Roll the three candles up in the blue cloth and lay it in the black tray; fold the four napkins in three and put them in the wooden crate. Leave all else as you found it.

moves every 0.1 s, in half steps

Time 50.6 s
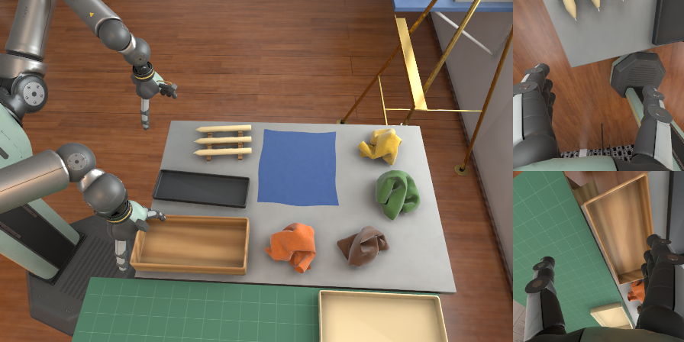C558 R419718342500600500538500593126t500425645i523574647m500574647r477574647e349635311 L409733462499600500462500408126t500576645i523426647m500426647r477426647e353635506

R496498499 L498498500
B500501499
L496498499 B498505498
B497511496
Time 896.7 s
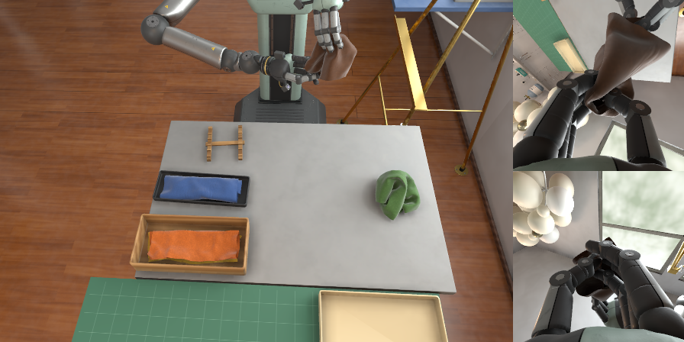C558 R536704466585483451551505586000t500495645i523492643m500509648r477495643e407706530 L545674462509579439553548570000t500508644i523507643m500491650r477503644e599614548

R479484493501496520500 L506494502500526494500
R479484493501494520500 L506496502499526492500
R480482495502494522500 L508498499499526492500
R479482493502496522500 L506498500499526492500
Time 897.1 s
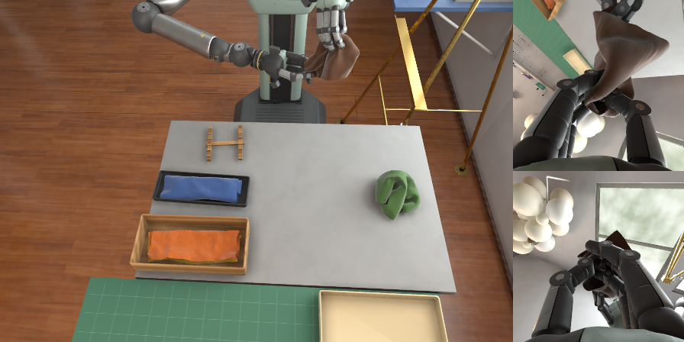C558 R532701464589496454546512588000t500495645i523492643m500509648r477495643e401696533 L546674462501578438569545557000t500508644i523507643m500491650r477503644e605616549

R481480493502496522500 L506496500499526492500
R481478493502494522500 L506498500500524494500
R481474493502494524500 L508500499500522494500e529520486
R481472491502494526500 L506500500499524492500e527522484
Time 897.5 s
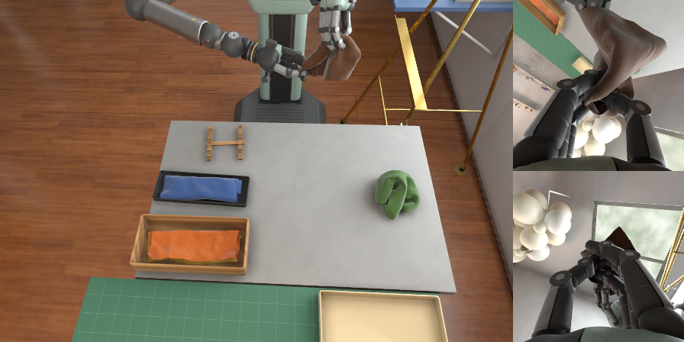C558 R527697462590512457540518590000t500495645i523492643m500509648r477495643e399685535 L547674461494578438580541544000t500508644i523507643m500491650r477503644e612618549

R483470491502494528500 L506502500499524492500
R483468493502494528500e510434501 L504502500500524494500
R481466493500494526500 L504500500500522494500
R481468491500494526500 L506500500500522494500
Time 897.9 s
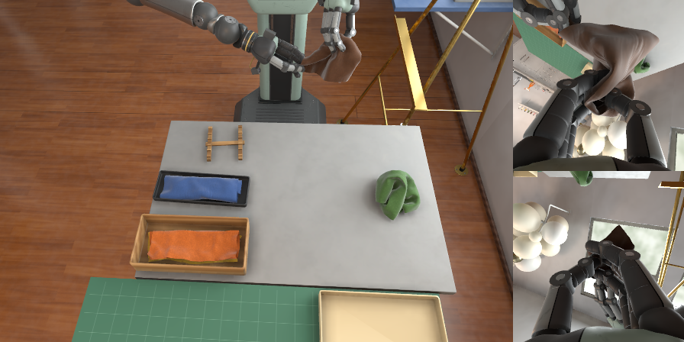C558 R523691460587530461532524592000t500495645i523492643m500509648r477495643e400672536 L547674461487578439589537528000t500508644i523507643m500491650r477503644e617621548

R483470491502494528500 L504502500500522494500
R485466493502494528500 L504504500500522494500e517520487
R488466495502494526500 L504504500500518494500
R490466495502494526500 L502506502500514496500
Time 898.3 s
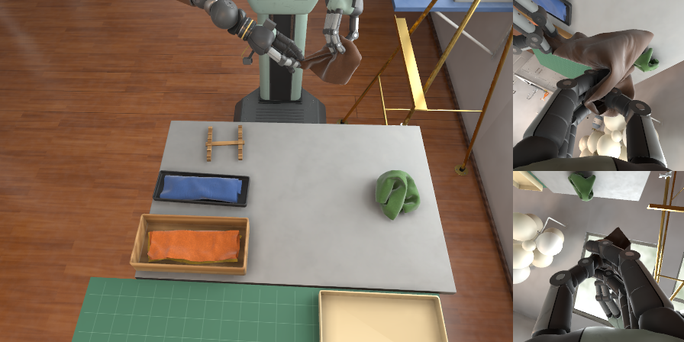C558 R520684458581547466522528593000t500495645i523492643m500509648r477495643e405660536 L548675460481579441593533515000t500508644i523507643m500491650r477503644e621625547

R490464495502494528500 L500506502500512496500
R492462497502494528500 L500506502500510496500
R492464497502494526500 L502506502500510496500
R494466496502496524500 L502508502500510498500
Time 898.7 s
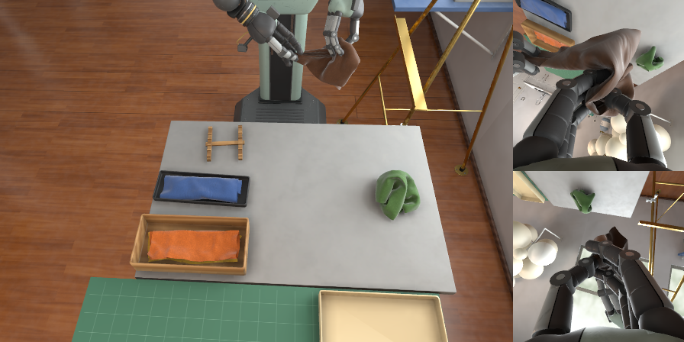C558 R518677457572563470512531594000t500496645i523492643m500510649r477495643e414647535 L548677460479579443595531507000t500507644i523506644m500491650r477503644e622626547

R494470496500496522500 L502508502500508498500
R494476498499496516500 L502506502500506498500
R494482498501498512500 L500502502500504498500
hold
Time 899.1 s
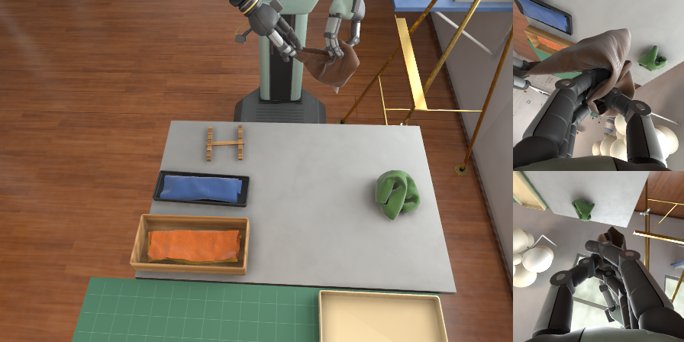C558 R517673456565571472507531595000t500496644i523492643m500510649r477495643e422639536 L548678460477579444595530503000t500507644i523504645m500491650r477503643e623627547

R498496502
hold
hold
hold
hold
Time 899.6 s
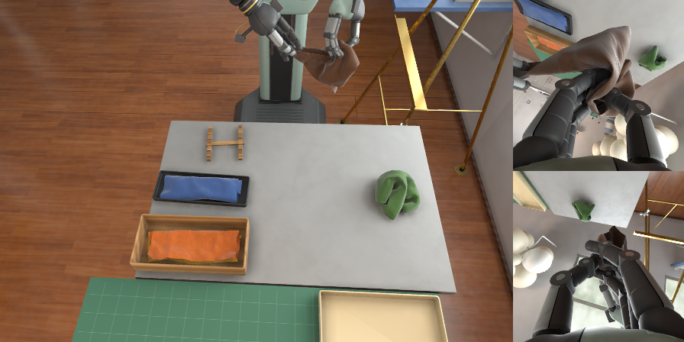C558 R517673456565571472507531595000t500496644i523492643m500510649r477495643e422638536 L548678460477579444595530503000t500507644i523504645m500491650r477503643e623627547

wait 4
L498500504t500490495i500501498m500515493r500499500
Lt500497498i500494500m500507495r500493502
Lt500504501i500487502m500500497r500487503
Lt500506502i500487502m500498497r500487503
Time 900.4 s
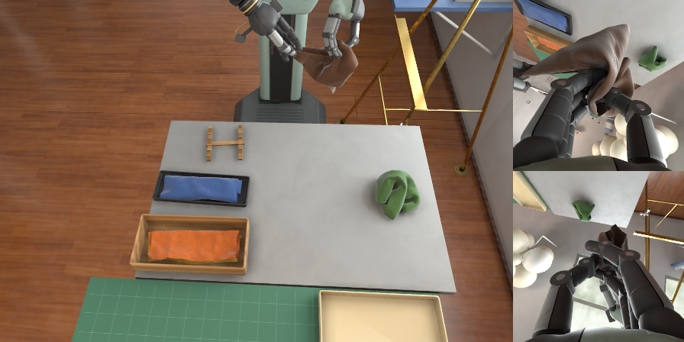C558 R517673456565571472507531595000t500496644i523492643m500510649r477495643e422638536 L548678460477579444595530504000t500508643i523497646m500490649r477497645e623627547

Lt500506502i500489501r500489502
Lt500505501i500495500r500495501
Lt500502500
hold
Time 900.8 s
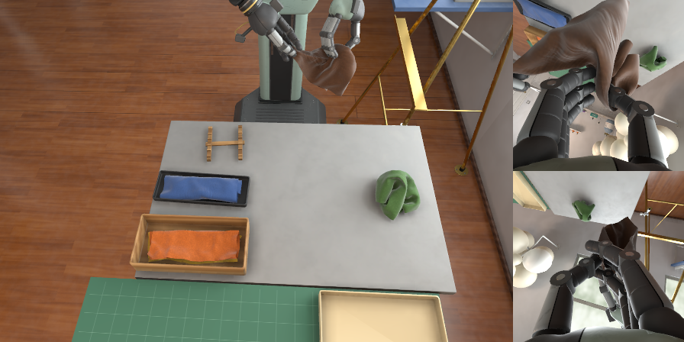C558 R517673456565571472507531595000t500497644i523492643m500510649r477495643e422638536 L548678460477579444595530503007t500514645i523488647m500489647r477488647e623627547

L498496502t500502500i500497500m500497500r500497500
hold
L498498502t500502500i500498500
Lr500500499
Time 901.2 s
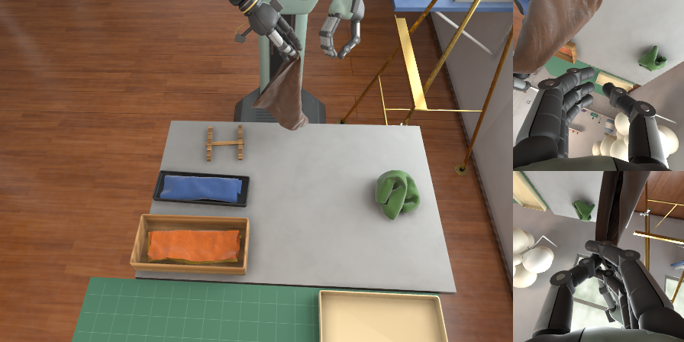C558 R517673456565571472507531595000t500497644i523492643m500510649r477495643e422638536 L548678460477579444595530503012t500515645i523486647m500486647r477486647e623627547

Lt500504500i500497500m500497500r500497500
L498498504m500497500r500497500
hold
L498498502t500501500i500499500m500499500r500499500
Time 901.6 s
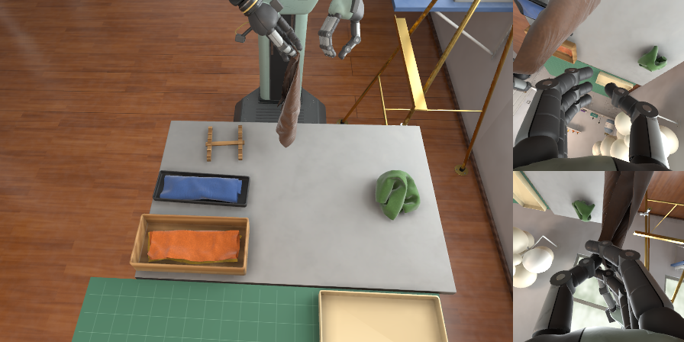C558 R517673456565571472507531595000t500497644i523492643m500510649r477495643e422638536 L548678460477579444595530503017t500519645i523483647m500483647r477483647e623627547

Lt500503500i500497500m500497500r500497500
L498498502i500497500m500497500r500497500
Lm500497500
hold
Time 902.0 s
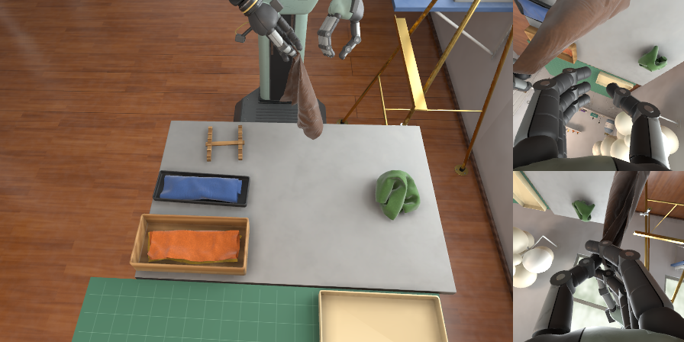C558 R517673456565571472507531595000t500497644i523492643m500510649r477495643e422638536 L547678460477579444595530503023t500521645i523481647m500481647r477481647e623627546

hold
hold
L500498504t500504500i500497500m500497500r500497500
L500496506t500501500i500499500m500501500r500500499
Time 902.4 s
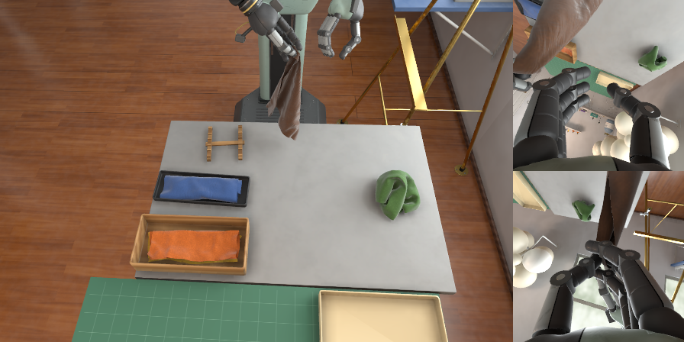C558 R517673456565571472507531595000t500497644i523492643m500510649r477495643e422638536 L547678460477579444595530503025t500522645i523480647m500479647r477480647e623627546

L502494506t500503500i500497500m500497500r500497500
L502492506t500500499i500499500m500499500r500499500
L505490508t500503500i500496500m500496500r500496500
L507488510t500501500i500499500m500499500r500499500
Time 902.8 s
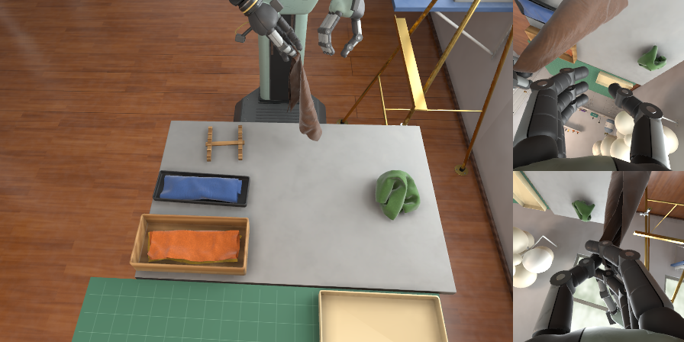C558 R517673456565571472507531595000t500497644i523492643m500510649r477495643e422638536 L548677461477579444595530503029t500524645i523477647m500477647r477478647e624627547

L507486512t500504500i500497500m500497500r500497500
L507486510t500501500i500500499m500499500r500499500
L507488510t500504500i500497500m500496500r500496500
L507490508t500501500i500499500m500499500r500499500
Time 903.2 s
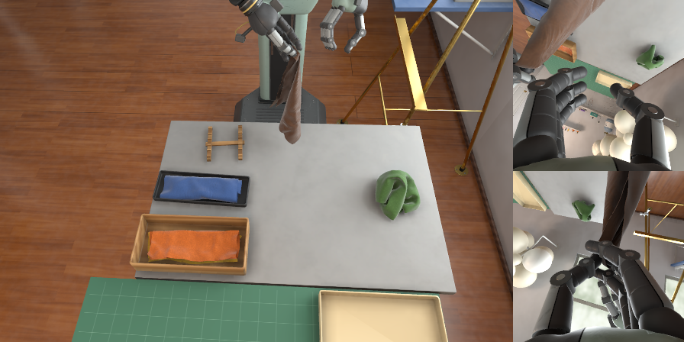C558 R517673456565571472507531595000t500497644i523492643m500510649r477495643e422638536 L550674463477579444595530503034t500526645i523475646m500475647r477475647e625627549

L505492508t500504500i500496500m500497500r500496500
L502492506t500506500i500494500m500494500r500494500
Lt500510500i500491500m500491500r500491500
L500498504t500508500
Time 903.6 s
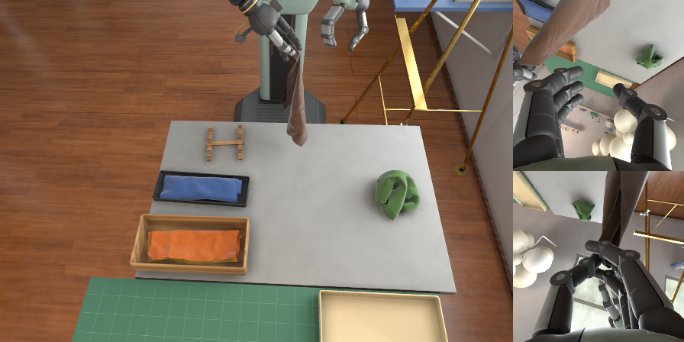C558 R517673456565571472507531595000t500497644i523492643m500510649r477495643e422638536 L551673464477579444595530503042t500531645i523471646m500471647r477470647e625627550

Li500495500
hold
hold
hold
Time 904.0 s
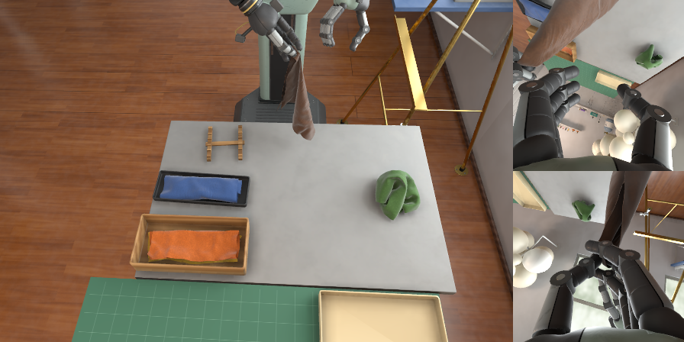C558 R517673456565571472507531595000t500497644i523492643m500510649r477495643e422638536 L551673464477579444595530503054t500537645i523465646m500465647r477465647e626627550

hold
L496496504
hold
L498498502
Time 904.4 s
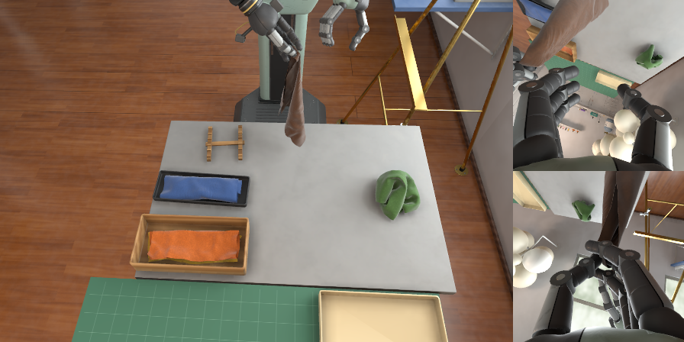C558 R517673456565571472507531595000t500497644i523492643m500510649r477495643e422638536 L550673464477579444595529503054t500537645i523465646m500465647r477465647e625627550

hold
hold
hold
hold
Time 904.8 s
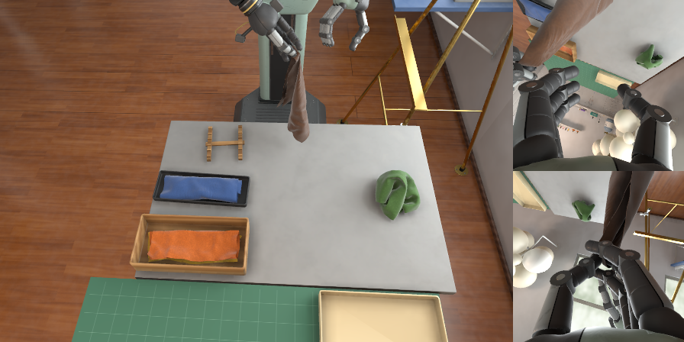C558 R517673456565571472507531595000t500497644i523492643m500510649r477495643e422638536 L551673464477579444595529503054t500537645i523465646m500465647r477465647e625627550

hold
hold
hold
hold
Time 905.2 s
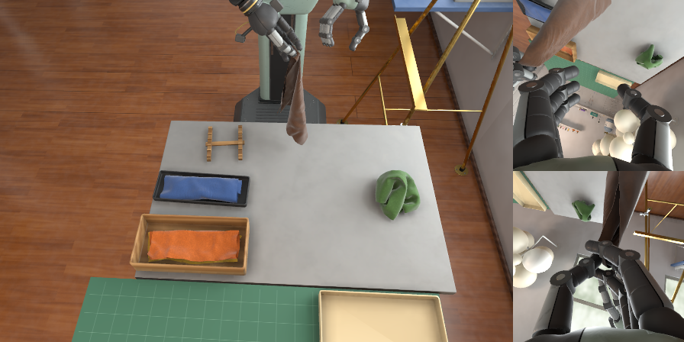C558 R517673456565571472507531595000t500497644i523492643m500510649r477495643e422638536 L550673464477579444595529503054t500537645i523465646m500465647r477465647e625627550

hold
hold
hold
hold
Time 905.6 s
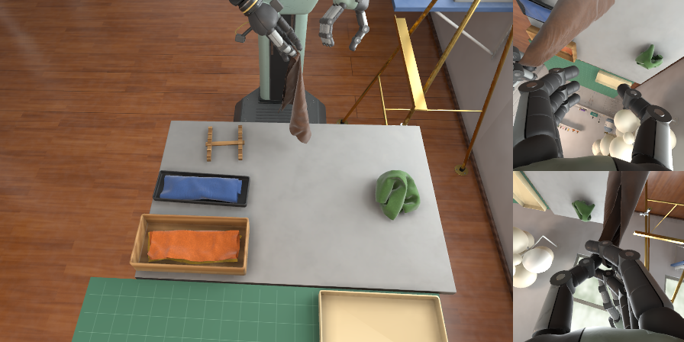C558 R517673456565571472507531595000t500497644i523492643m500510649r477495643e422638536 L550673464477579444595529503054t500537645i523465646m500465647r477465647e625627550

hold
hold
hold
hold
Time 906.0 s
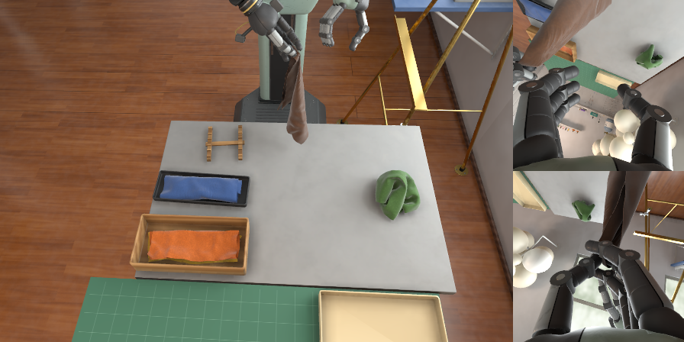C558 R517673456565571472507531595000t500497644i523492643m500510649r477495643e422638536 L551673464477579444595529503054t500537645i523465646m500465647r477465647e625627550

hold
hold
hold
hold
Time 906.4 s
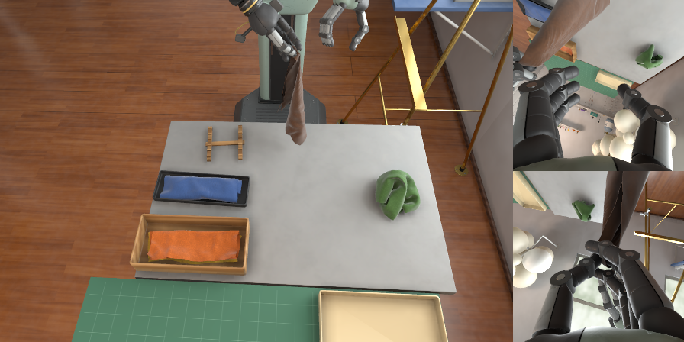C558 R517673456565571472507531595000t500497644i523492643m500510649r477495643e422638536 L551673464477579444595529503054t500537645i523465646m500465647r477465647e625627550

hold
hold
hold
hold
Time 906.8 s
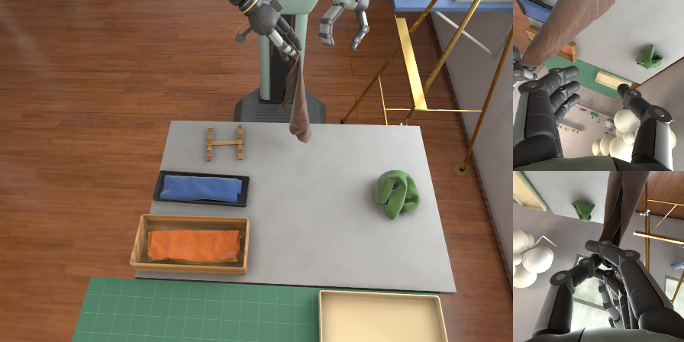C558 R517673456565571472507531595000t500497644i523492643m500510649r477495643e422638536 L551673464477579444595529503054t500537645i523465646m500465647r477465647e625627550

hold
hold
hold
hold
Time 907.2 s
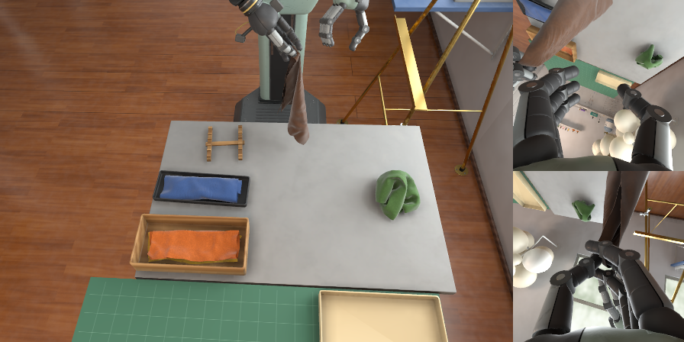C558 R517673456565571472507531595000t500497644i523492643m500510649r477495643e422638536 L551673464477579444595529503054t500537645i523465646m500465647r477465647e625627550

hold
hold
hold
hold
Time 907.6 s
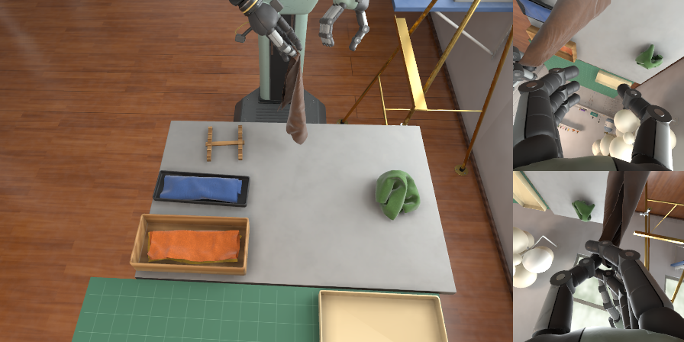C558 R517673456565571472507531595000t500497644i523492643m500510649r477495643e422638536 L551673464477579444595529503054t500537645i523465646m500465647r477465647e625627550

hold
hold
hold
hold
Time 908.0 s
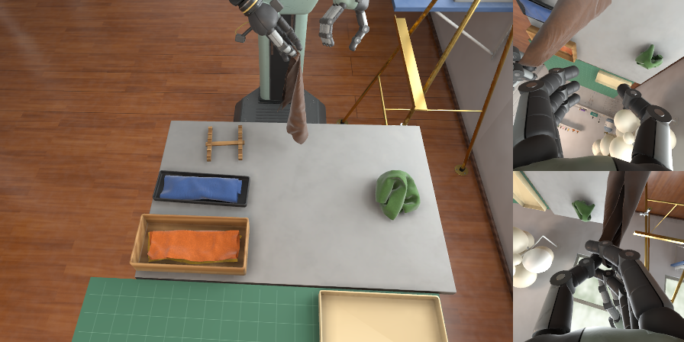C558 R517673456565571472507531595000t500497644i523492643m500510649r477495643e422638536 L551673464477579444595529503054t500537645i523465646m500465647r477465647e625627550

hold
hold
hold
hold
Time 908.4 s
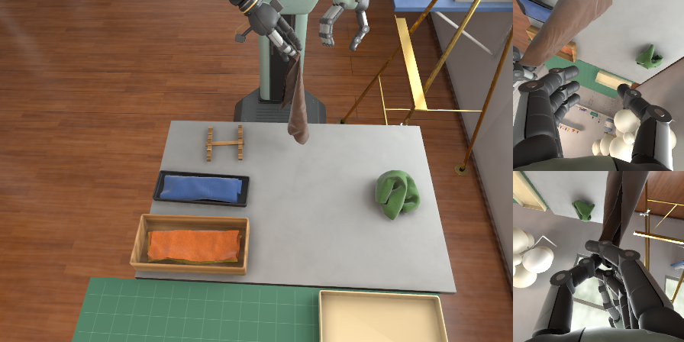C558 R517673456565571472507531595000t500497644i523492643m500510649r477495643e422638536 L551673464477579444595529503054t500537645i523465646m500465647r477465647e625627550

hold
hold
hold
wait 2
R496496502502504500500 L498502502498504500500
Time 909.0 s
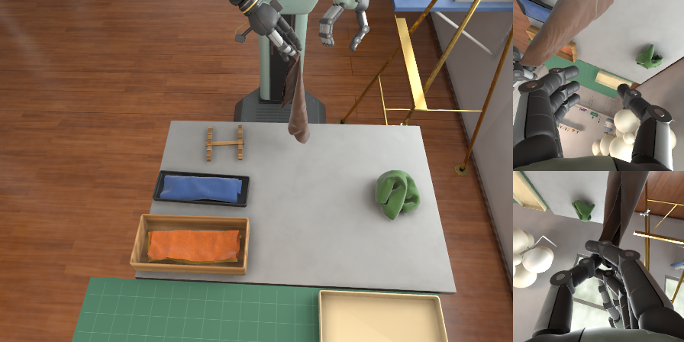C558 R517673456565571472507531595000t500497644i523492643m500510649r477495643e422638536 L551673464477579444595529503054t500537645i523465646m500465647r477465647e625627550

R494496502506508500500 L496504500496506502500t500499500i500501500
R492494503510514497500 L494508498494508502500
R490494503514518495500 L494512498494510502500m500501500r500501500
R486494501516520495500 L492516497492512505500
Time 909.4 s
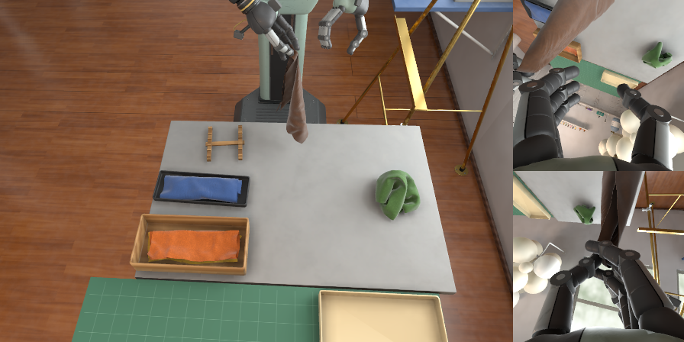C558 R515672456564571471518522596000t500497644i523492643m500510649r477495643e422638536 L549676463472577442595531495053t500536645i523465646m500465647r477465647e628629549

R486494501518522495500 L490516497490514505500t500499500i500501500
R486494501520524495500 L492516497490514505500
R486492501520524495500e502496502 L492516497490512505500t500498500i500501500m500501500r500501500
R486492503518524495500e502496502 L492518497490512505500t500497500i500501500m500502500r500502500
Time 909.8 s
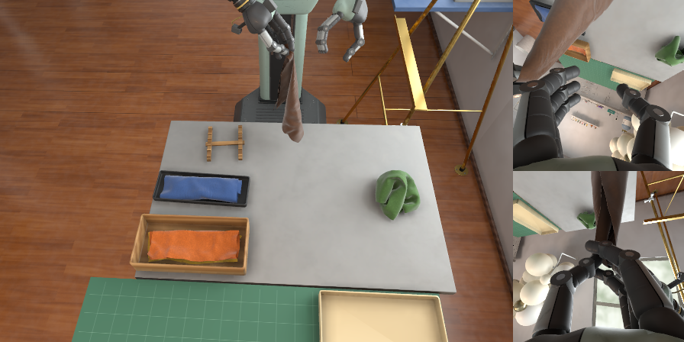C558 R512671456561573470536508593000t500497644i523492643m500510649r477495643e422638537 L547679461463571440593534484052t500535645i523466646m500466647r477466647e633635549

R486494503518524495500e502498500 L490518497490514505500t500499500m500501500r500501500
R486494503518524495500 L492516497490514505500
R486494501518524493500 L492516497490514505500
R484494501518524493500 L494516498490514507500
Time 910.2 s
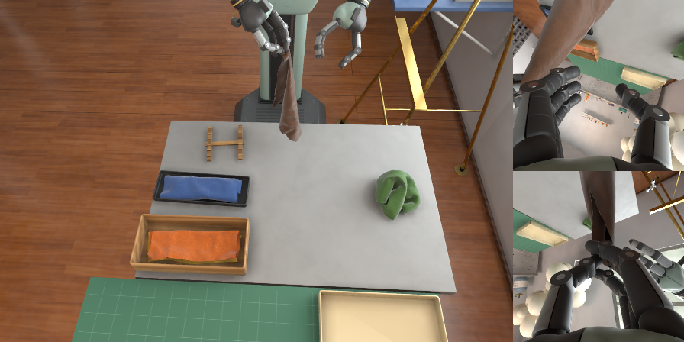C558 R509670456560574469552493585000t500497644i523492643m500511649r477495643e421638537 L545683460455565439589536472050t500535645i523466646m500467647r477467647e638641548

R484494501516524495500 L494516498490514505500
R486492503516524495500 L494518498490514505500
R486492503518524493500 L494516498490514505500
R486494503518526493500 L494516498490514505500
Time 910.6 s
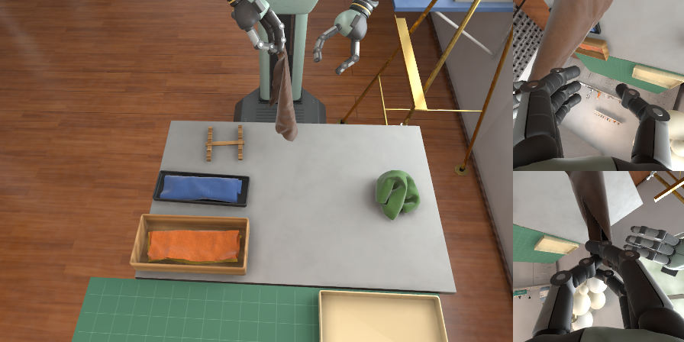C558 R506669455557575468566480572000t500497644i523492643m500511649r477495643e421638537 L544687459446559440584537460050t500535645i523466646m500467647r477467647e643647548

R486494503518526495500 L494516498490514505500
R486492503516524493500 L496518498490514505500
R486492503516524493500 L496518498490514505500
R484494503516526493500 L494518498490512505500
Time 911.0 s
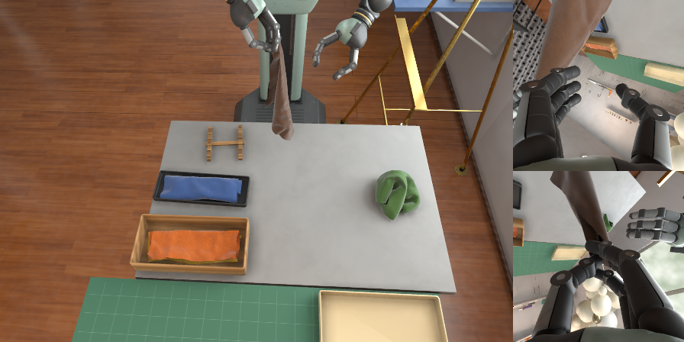C558 R503668456555577467577469555000t500497644i523492643m500511649r477495643e421638537 L543691459438553442578536449050t500535645i523466646m500467647r477467647e646654548

R486494503516526493500 L494516498490512505500
R486494503516526493500t500513493 L496516498492514505500
R486492501516524493500 L496516498492514505500
R486492501516524493500 L494516498490514505500
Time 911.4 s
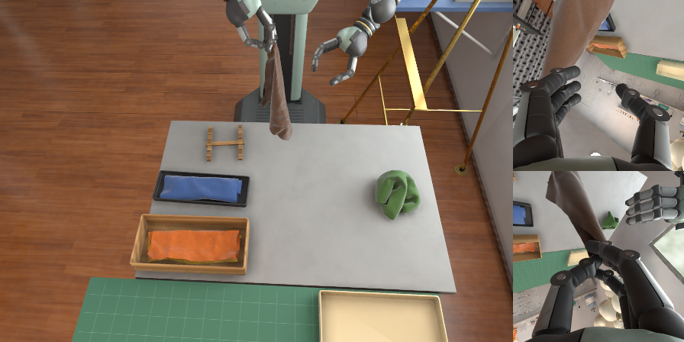C558 R500667455553578466584459536000t500497644i523492643m500511649r477495643e421638537 L542694458430547445571535439050t500535645i523466646m500467647r477467647e649660548

R486494503516526493500 L494516498490514505500
R486494503516526493500 L494518498490514505500
R488494503514524493500 L496516500490512505500
R494496502508514495500 L498508500494508504500
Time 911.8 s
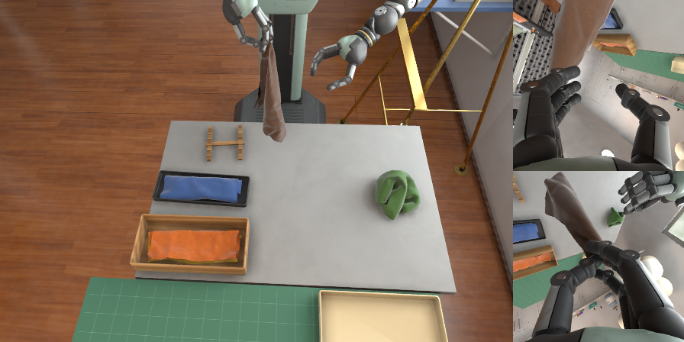C558 R498666455551579465586451515000t500497644i523492643m500511649r477495643e421638537 L541698457424541449564533431050t500535645i523466646m500467647r477467647e650665547

R498498504
hold
hold
hold
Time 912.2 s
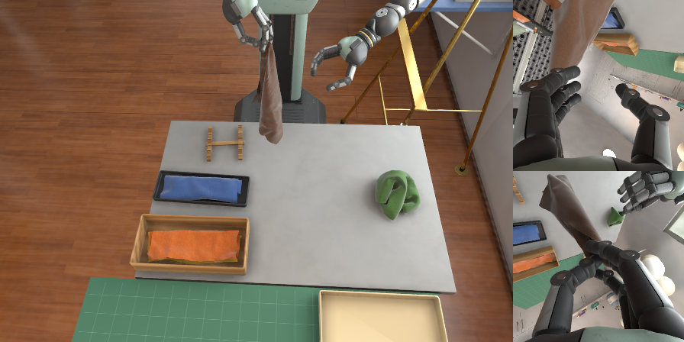C558 R498666455551579465586451515000t500497644i523492643m500511649r477495643e421638537 L541698457423540450563534430050t500535645i523466646m500467647r477467647e651665547

hold
R496498502e504494504
Le496492498
hold
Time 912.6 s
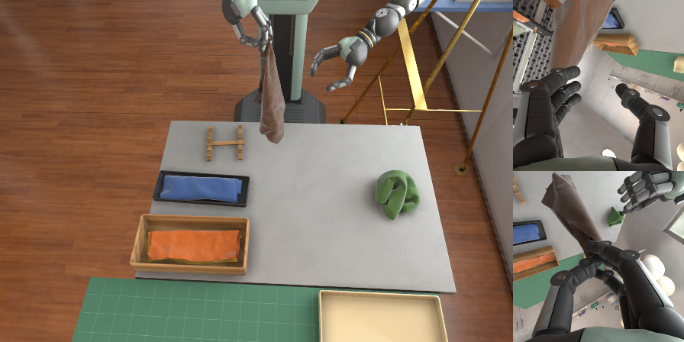C558 R498666455551579465586451515000t500497644i523492643m500511649r477495643e421637538 L541698457423540450563534430050t500535645i523466646m500467647r477467647e650665547

hold
L498500502
hold
hold
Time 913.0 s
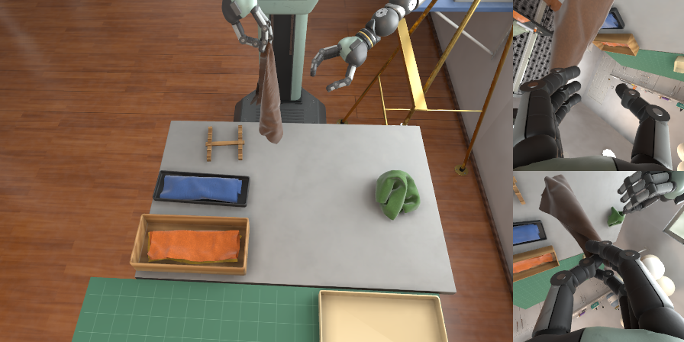C558 R498666455551579465586451515000t500497644i523492643m500511649r477495643e421637538 L540698457423540450563534430050t500535645i523466646m500467647r477467647e650664547

R498500504508512495500 L496506500494504500500
R498502504513522491500e502500498 L494514498490508503500
R498500504515524489500 L494518496490512505500
R498498504515524489500e500498502 L496516498490514505500
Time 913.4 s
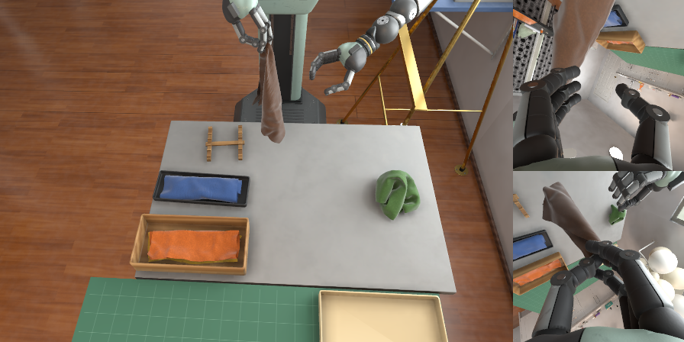C558 R498666456551579465583445497000t500497644i523492643m500511649r477495643e420638538 L539701456419535453557531424050t500535645i523466646m500467647r477467647e650667546

R498500504515524489500 L494516500490514505500
R498498504515524489500 L496516500490512505500
R498498504515524489500 L494518498492512505500
R498498502515524489500 L494516498492514505500
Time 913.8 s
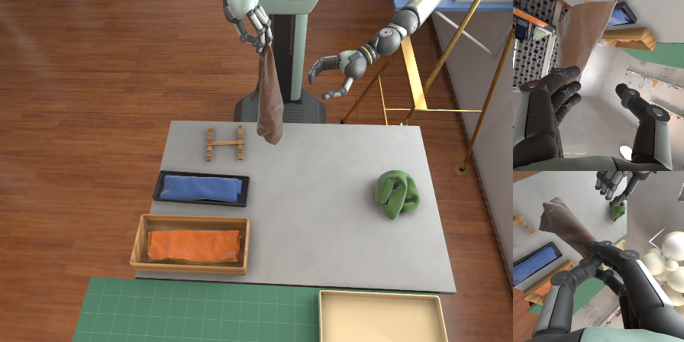C558 R498666456551579465577440478000t500497644i523492643m500511649r477495643e420638538 L539704456414530458550528418050t500535645i523466646m500467647r477467647e650670544

R498498502515526489500e502498500 L494516498490514505500
R498498504515526489500 L496516498490512505500
R498498506515524491500e504496502 L496516498490512505500
R498500504515524489500 L496516498490514505500
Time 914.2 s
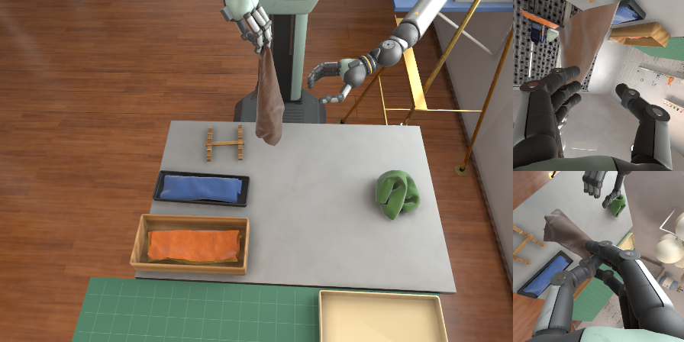C558 R498666456550579465565439455000t500497644i523492643m500511649r477495643e420638538 L538709455409523466539523411050t500535645i523466646m500467647r477467647e649673542

R500498502515524489500 L494516498490514505500
R500500502515524489500 L494516498490512503500
R500498504515524489500e504496500 L494516498490512503500
R498498506515524489500 L494516498490514505500
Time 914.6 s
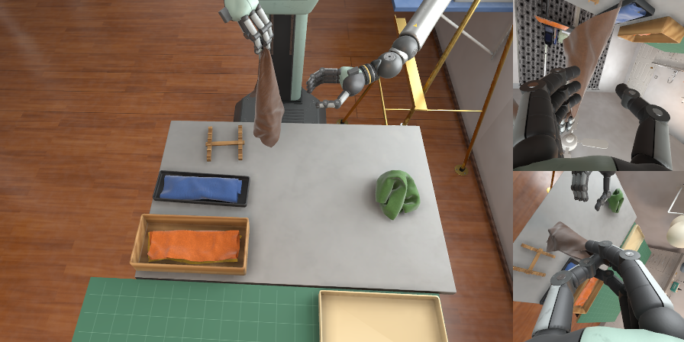C558 R498666456551579465550440437000t500498644i523492643m500511649r477495643e420638538 L537712454405518474530517406050t500535645i523466646m500467647r477467647e647676538

R498496506515524489500e502494502 L494514498490514505500
R498500502515524489500 L496514498490514505500
R500498502515524489500 L494514498490514505500
R500498502515524489500 L494518498490512505500
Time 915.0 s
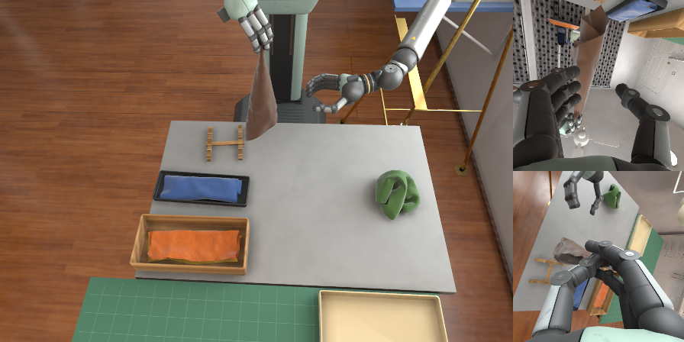C558 R498666456551579465532445423000t500498644i523492643m500511649r477495643e420638538 L536716453402513482519511402050t500535645i523466646m500467647r477467647e644679533

R498498504515524491500e504498500 L494516498490512505500
R498498504515524491500e504492504 L496516500492514505500
R500496504513524489500 L496514500490514505500
R500498504515524489500 L494514498490512505500
